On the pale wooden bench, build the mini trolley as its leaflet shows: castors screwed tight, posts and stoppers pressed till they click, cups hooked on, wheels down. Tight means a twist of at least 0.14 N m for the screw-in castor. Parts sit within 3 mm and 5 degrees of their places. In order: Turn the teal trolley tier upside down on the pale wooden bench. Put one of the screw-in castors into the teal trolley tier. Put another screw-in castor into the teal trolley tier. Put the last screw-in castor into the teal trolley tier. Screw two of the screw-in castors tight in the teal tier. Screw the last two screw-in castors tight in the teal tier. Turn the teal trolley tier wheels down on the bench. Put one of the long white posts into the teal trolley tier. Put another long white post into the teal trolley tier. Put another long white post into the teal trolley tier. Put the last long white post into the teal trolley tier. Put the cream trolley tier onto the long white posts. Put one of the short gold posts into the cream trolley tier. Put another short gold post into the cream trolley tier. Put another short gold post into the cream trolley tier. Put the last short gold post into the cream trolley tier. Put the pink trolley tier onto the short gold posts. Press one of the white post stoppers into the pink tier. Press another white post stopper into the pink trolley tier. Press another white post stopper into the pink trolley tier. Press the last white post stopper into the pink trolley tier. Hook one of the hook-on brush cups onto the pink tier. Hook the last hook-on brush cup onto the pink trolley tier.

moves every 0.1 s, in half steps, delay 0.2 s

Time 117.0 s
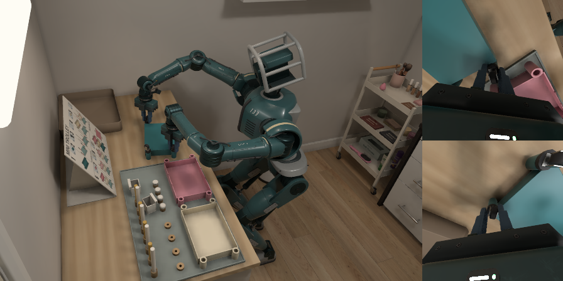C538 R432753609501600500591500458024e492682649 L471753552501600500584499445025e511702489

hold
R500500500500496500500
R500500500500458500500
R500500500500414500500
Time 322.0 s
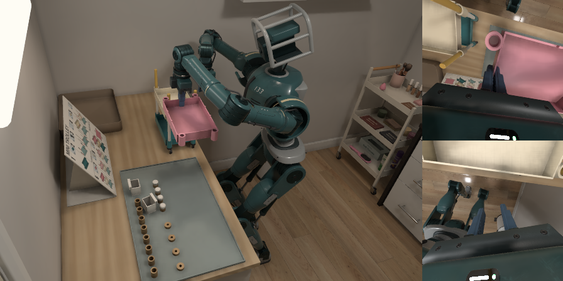C538 R503705609500600500436500576034e508664682 L480678534498600500532500405003e526644478

R500458500e500456500 L500456500e500454500
R500470500e499460502 L501468498e501460494
R500486500 L501484498
hold
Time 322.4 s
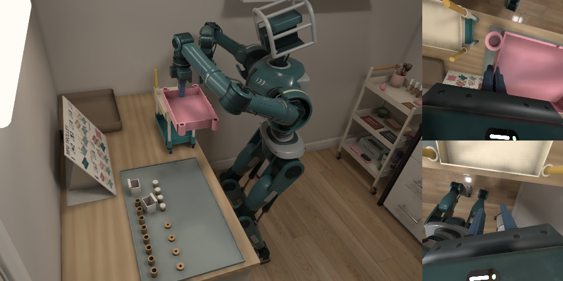C538 R503695609500600500436500576034e508654682 L480668534499600499532499405003e526634479

hold
hold
hold
B499500499
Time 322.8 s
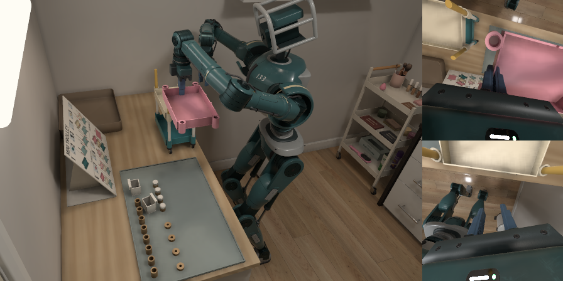C538 R503693609500600500436500576034e508651682 L480666534499600499532499405003e526631478

B497499491
B494497478
B489496461
B484494447
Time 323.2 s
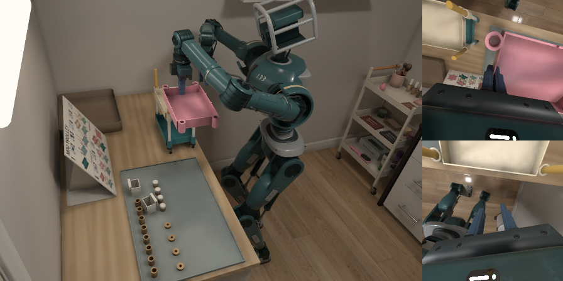C538 R503693610500600500436500577034e509651683 L480666535499600499532499405003e526631479

B480493436
B479493429
B478493426
B478493427
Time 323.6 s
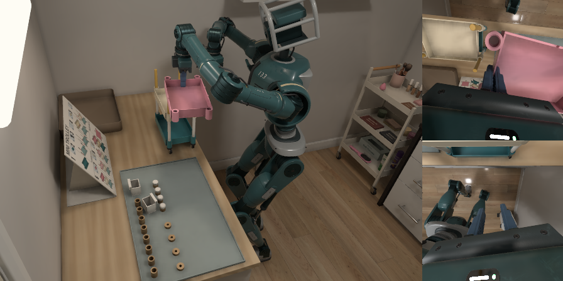C538 R514693624500600500447500585034e530651696 L481666554499600499518499402003e518631492

B480493433
B483494442
B487496455
B491497469
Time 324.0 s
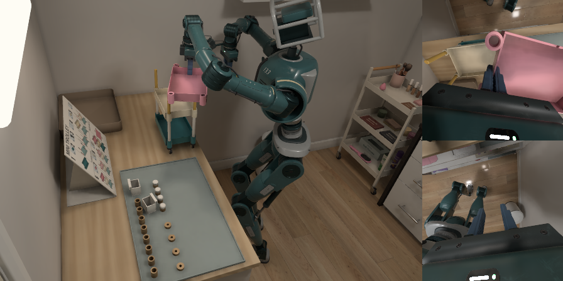C538 R535693643500600500466500594034e565651709 L487666580499600499497499400003e511631512

B496499486
L498500499500500500500
L498500499
hold
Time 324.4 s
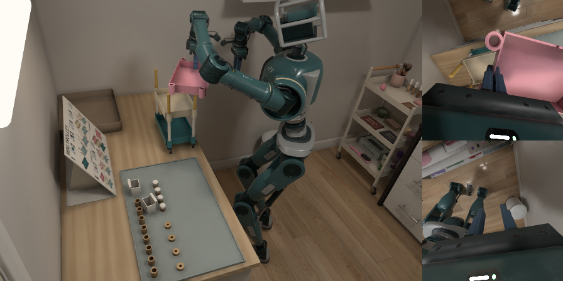C538 R545693650500600500476500597034e582651713 L492666592498600499488499401003e509631522

hold
hold
hold
hold
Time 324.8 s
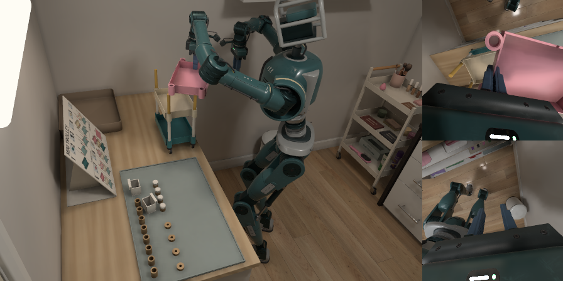C538 R545693649500600500475500597034e581651713 L492666592499600500488500401003e509631521

L500498500498496499500
L498498499498490499500
L495500496500480500500
L495500493499472502500
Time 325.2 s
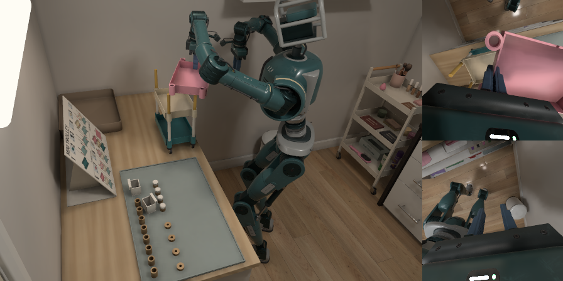C538 R545693649500600500475500597034e582651713 L492666592499600500490500401003e509631521

L493500492497464501500
L492500494498460499500
L490500493498458499500
L491498491500458500500
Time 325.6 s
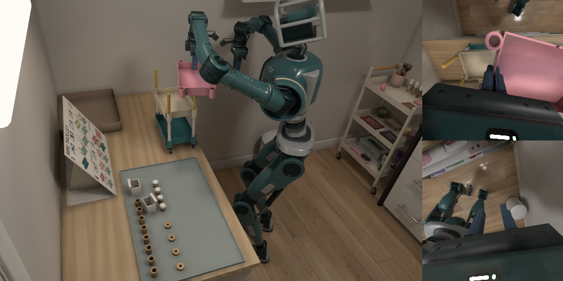C538 R545693649500600500475500597034e582651713 L490666590499600499512499401003e509631520

L491498491500458500500
L491500491498458499500
L490500493498458499500
L490500493498458499500e506490496
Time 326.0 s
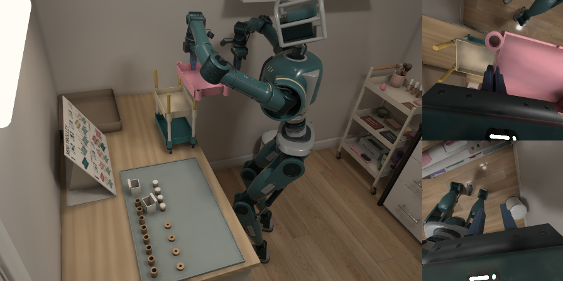C538 R545693649500600500475500597034e582651713 L489666589499600500542500409003e510630519

L491498491499458497500e507490495
L491498491499458497500e505494494
L491500491499458497500e504494495
L490500493498458499500
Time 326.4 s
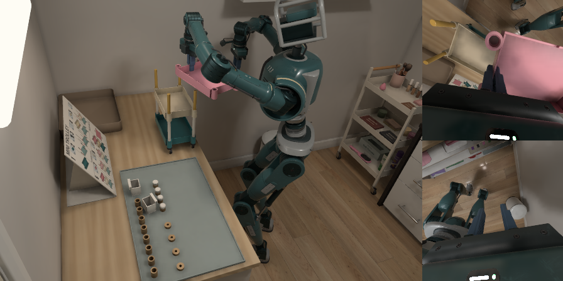C538 R545693649500600500475500597034e582651713 L487666587500600499568500426003e511629519

L492500494498458499500
L493500492498458499500
L493500492501458498500
L491498491501458498500
